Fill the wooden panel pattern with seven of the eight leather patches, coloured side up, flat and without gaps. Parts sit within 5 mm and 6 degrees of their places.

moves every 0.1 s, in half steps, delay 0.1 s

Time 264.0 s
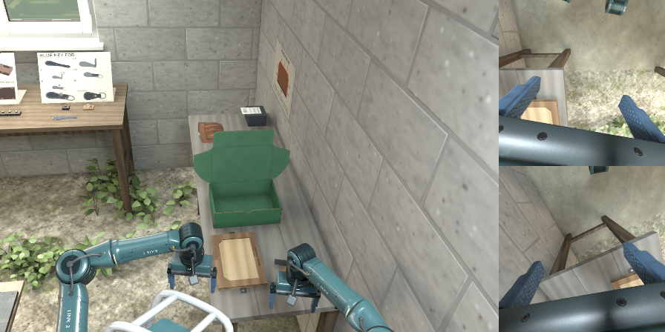C536 R548764441500600500400500507110e585707376 L474762454500600501400500508110e403719434

hold
R500498500 L500498500
R500490500e500490500 L500490500e500490500
R500480500e500478500 L500480500e500480500
R500470500e500468500 L500470500e500468500
R500462500e500462500 L500462500e500462500
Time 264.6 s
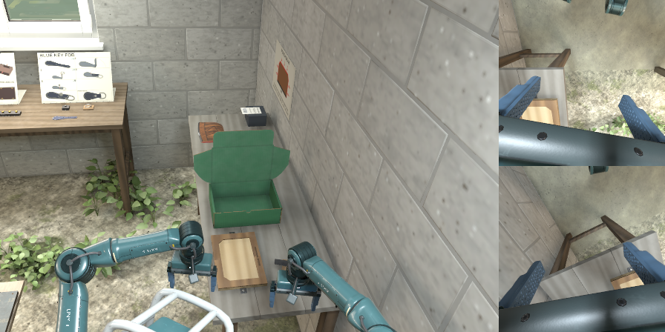C536 R548762441500600500400500507110e585705376 L474759454500600501400500508110e403717434

R500454500e500456500 L500452500e500456500
R498446499e498452499 L500446500e501452498
R500446500e498454499 L500448500e501452498
R500454500e500458500 L500454500e500456500
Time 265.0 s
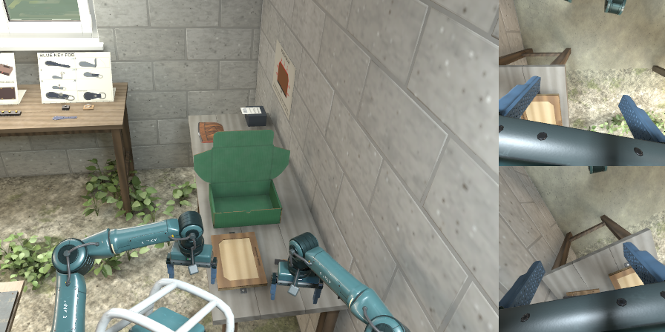C536 R548752441500600500400500507110e585696376 L474750454500600501400500508110e403708434

R500458500e500458500 L500458500e500458500
R500460500e500458500 L500460500e500458500
R500458500e500458500 L500458500e500458500
R500458500e500458500 L500458500e500458500
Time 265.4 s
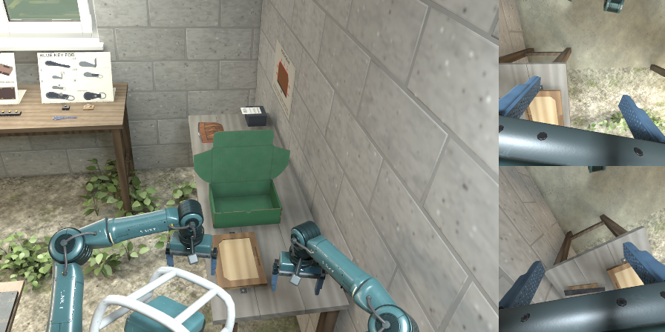C536 R548743441500600500400500507110e585687376 L474740454500600501400500508110e403699434

R500460500e500458500 L500460500e500458500
R500458500e500458500 L500458500e500458500
R500460500e500458500 L500460500e500460500
R500458500e500458500 L500458500e500458500
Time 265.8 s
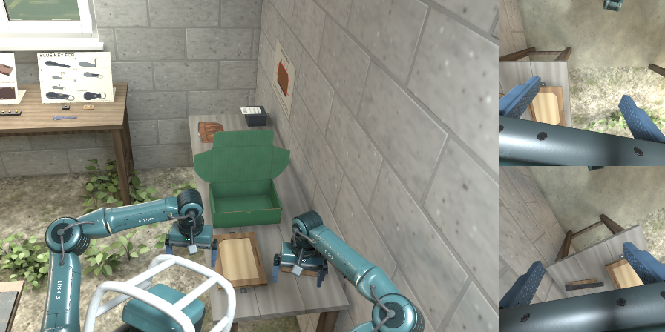C536 R548734441500600500400500507110e585678376 L474731454500600501400500508110e403690434

R500460500e500458500 L500460500e500458500
R500458500e500458500 L500458500e500458500
R502458501e500458500 L500456500e500458500
R500458500e500458500 L500458500e500458500
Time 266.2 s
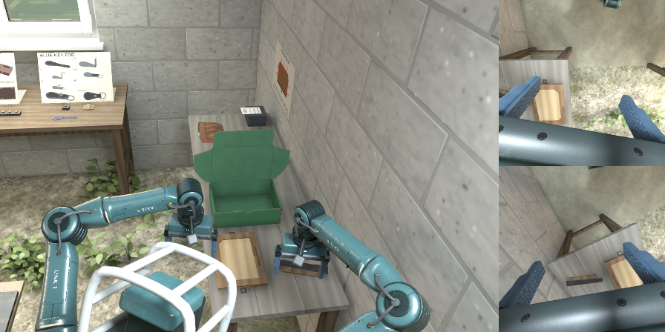C536 R548725441500600500400500507110e585669376 L474722454500600501400500508110e403681434

R500460500e500458500 L500460500e500458500
R500458500e500458500 L500458500e500458500
R500458500e500458500 L500458500e500458500
R500458500e500458500 L500458500e500458500
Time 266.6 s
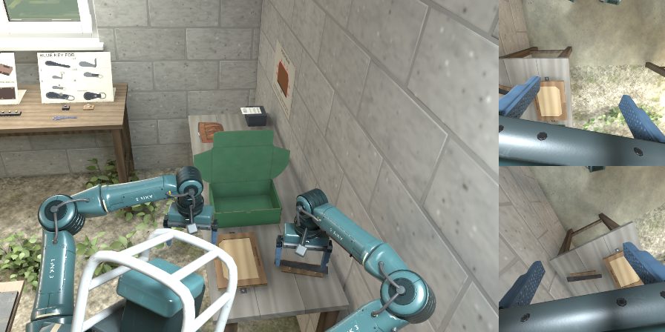C536 R548716441500600500400500507110e585660376 L474713454500600501400500508110e403672434

R500460500e500458500 L500460500e500460500
R500462500e502460501 L500462500e499460502
R500466500e502460501 L500468500e499460502
R500476500e502468501 L500476500e499468502
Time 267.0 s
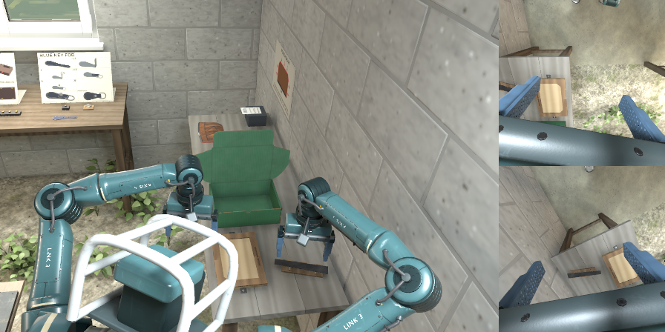C536 R548708441500600500400500507110e585651376 L474705454500600501400500508110e403663434

R500488500e502482501 L500486500e499482502
hold
hold
hold
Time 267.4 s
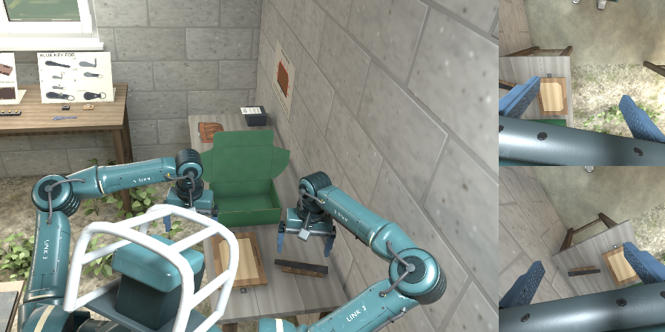C536 R548705441500600500400500507110e585647376 L475702454500600501400500508110e403659434

hold
hold
L500500500 B503503495
B508508484
B515515471
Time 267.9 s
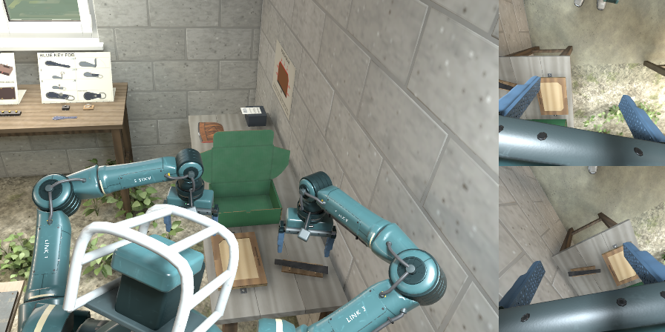C536 R548704441500600500400500508110e585647376 L475702455500600501400500509110e403659435

B521520460
B526525451
B530529443
B534532436
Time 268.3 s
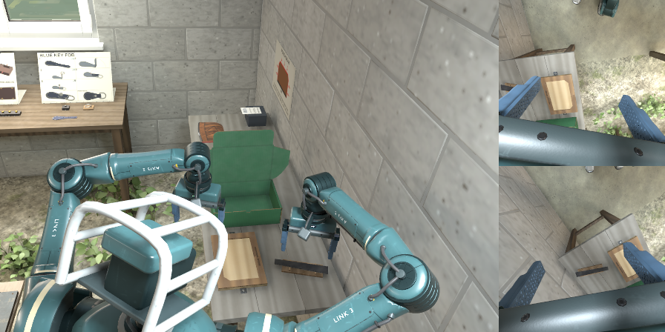C536 R551704440500600500402500520110e580647372 L480702463500600501402500521110e406659450

B536533432
B537534431
B536533432
B534531436
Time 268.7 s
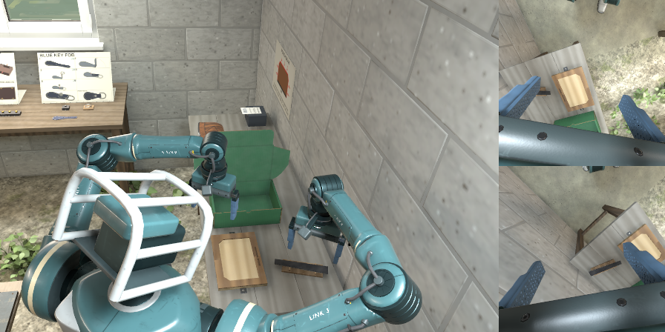C536 R555704440500600500408500539110e570647366 L490702476500600500408500540110e414659477

B530528443
B526525450
B521521459
B515515471
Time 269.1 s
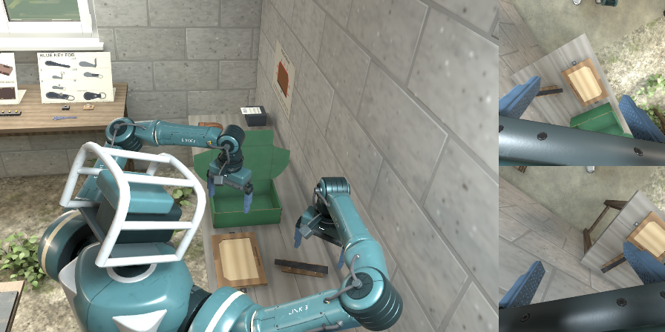C536 R558704438500600500416500554110e561647363 L500702485500600500416500554110e426659499

B509509483
hold
B500500499
B500500498
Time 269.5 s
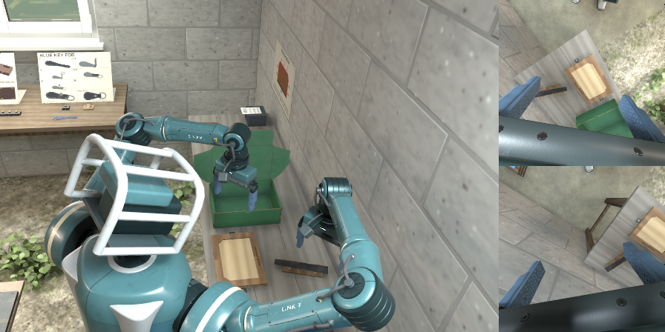C536 R559704438500600500418500557110e557647363 L503702487500600500418500558110e431659506

B502502496
B503503495
B503504494
B504504492
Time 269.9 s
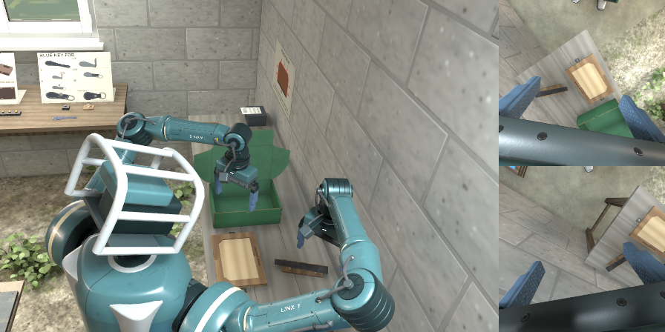C536 R559704438500600500419500558110e557647362 L503702487500600500419500559110e432659507

B505505491
B505505490
B505505490
B506506489
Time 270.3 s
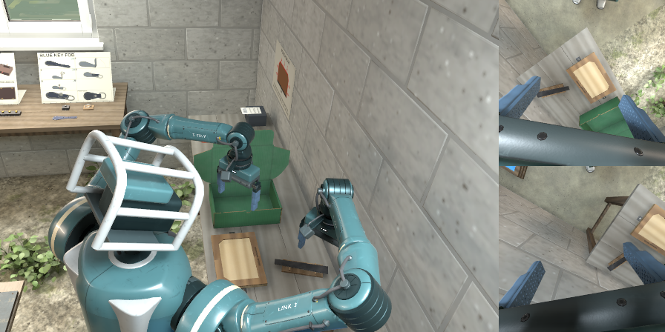C536 R559704437500600500420500560110e556647362 L505702488500600500421500561110e434659510

B506507488
B507507486
B507507486
B507507486
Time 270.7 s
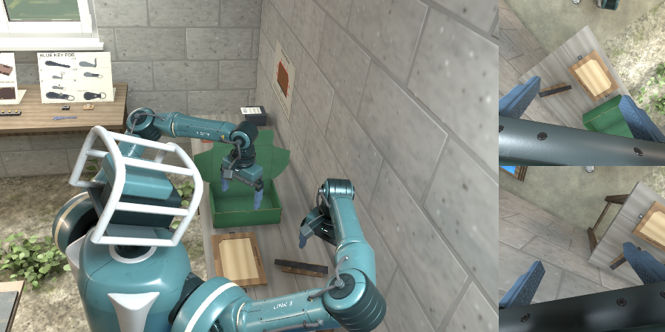C536 R560704437500600500423500563110e553647362 L508702490501600500423500564110e437659514

B507508486
B508508485
B508508484
B508508484
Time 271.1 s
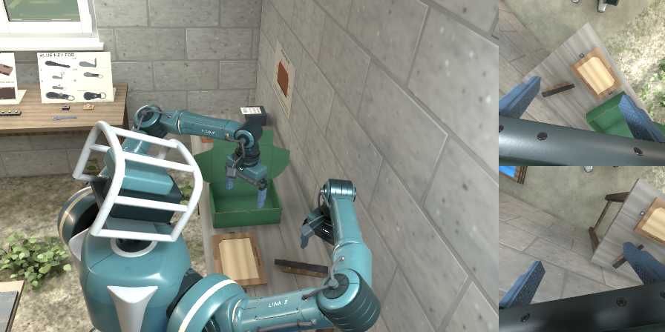C536 R560704436500600500425500567110e551647362 L511702492501600500426500567110e441659519

B508508485
B508508485
B507507485
B507507485
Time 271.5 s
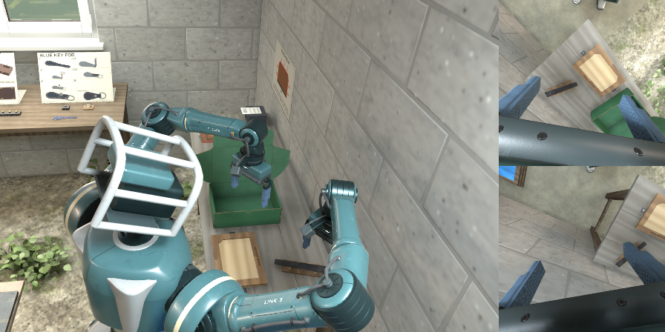C536 R561704436500600500429500570110e548647362 L514702493500600500429500570110e446659523

B507507486
B507507487
B506507488
B506506488
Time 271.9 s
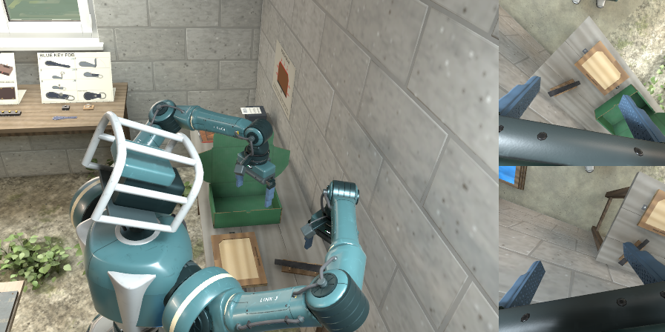C536 R562704435500600500431500573110e546647362 L517702494500600500432500573110e451659527

B506506489
B505505490
B504505491
B504504492
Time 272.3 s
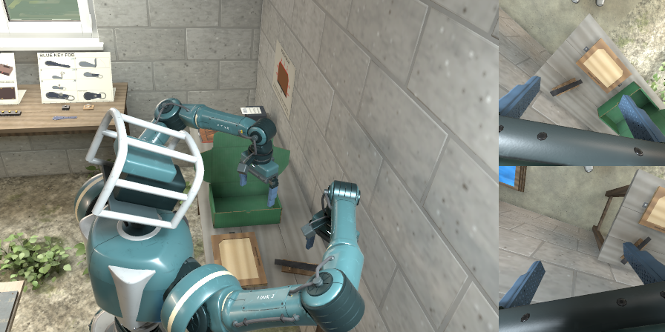C536 R563704434500600500434500575110e544647362 L519702495500600500434500575110e454659530

B504503493
B503502495
B502502496
hold
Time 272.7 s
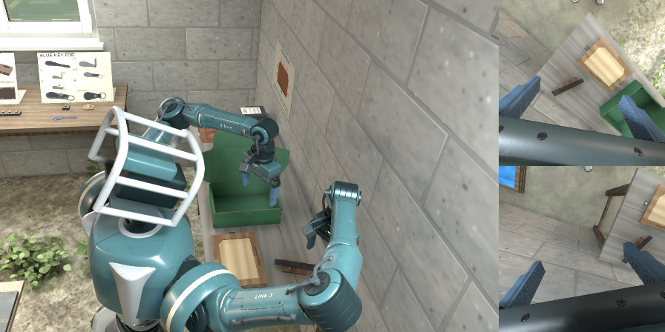C536 R563704434500600500435500576110e543647362 L521702496500600500436500576110e456659532

hold
hold
hold
hold
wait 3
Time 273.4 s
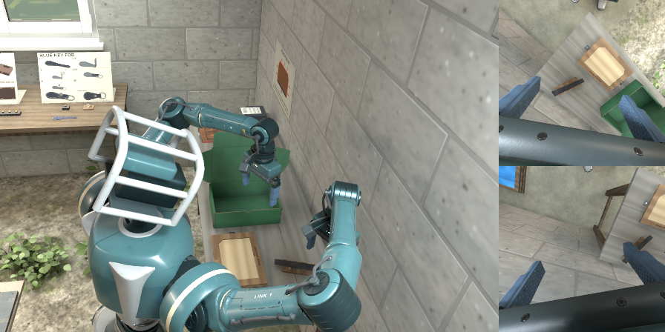C536 R563704434500600500435500576110e543647362 L521702496501600500436500577110e457659533

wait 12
B500502498
B499504494
B498507490
B497509487
B496512484
